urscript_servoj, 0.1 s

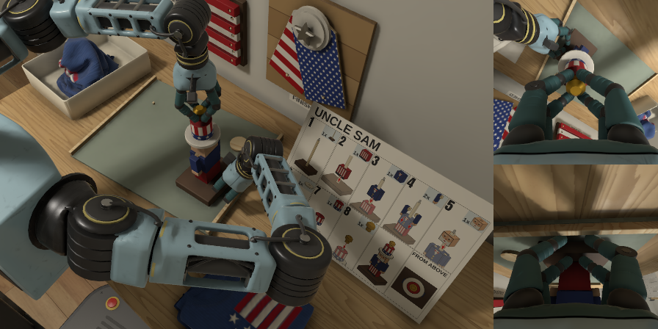R joints 65 65 -88 108 -86 55 38, 429 -189 37, 3 45 -89, -100 4 -1, 23, tips 18 -20 130, 19 20 130, -19 13 128, -19 -13 128. L joints 101 -10 -85 64 -82 97 -162, 434 -125 263, 0 0 -100, -54 84 0, 2, tips 20 8 130, 19 -10 131, -19 -9 130, -19 9 131. Torso joints 701. Base. Camera -70 -560 935, 51 32 -80, 53 -85 -1
servoj([1.1348, 1.1320, -1.5445, 1.8765, -1.4942, 0.9557, 0.6569]) # right
rq_move(202) # right
set_thumb([0.018, -0.020, 0.130]) # right
set_index([0.019, 0.020, 0.130]) # right
set_middle([-0.019, 0.013, 0.128]) # right
set_ring([-0.019, -0.013, 0.128]) # right
servoj([1.7575, -0.1792, -1.4826, 1.1187, -1.4301, 1.6959, -2.8246]) # left
rq_move(250) # left
set_thumb([0.020, 0.008, 0.130]) # left
set_index([0.019, -0.010, 0.131]) # left
set_middle([-0.019, -0.009, 0.130]) # left
set_ring([-0.019, 0.009, 0.131]) # left
set_torso([0.701])
set_base([0.000, 0.000, 0.0000])

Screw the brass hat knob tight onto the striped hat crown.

servoj([1.1292, 1.1254, -1.5511, 1.8625, -1.5001, 0.9562, 0.6543]) # right
rq_move(192) # right
set_thumb([0.018, -0.022, 0.131]) # right
set_index([0.019, 0.021, 0.131]) # right
set_middle([-0.019, 0.021, 0.131]) # right
set_ring([-0.019, -0.021, 0.131]) # right
servoj([1.7582, -0.1847, -1.4834, 1.1078, -1.4303, 1.6975, -2.8297]) # left
rq_move(223) # left
set_thumb([0.019, 0.016, 0.132]) # left
set_index([0.019, -0.016, 0.131]) # left
set_middle([-0.019, -0.016, 0.131]) # left
set_ring([-0.019, 0.016, 0.131]) # left
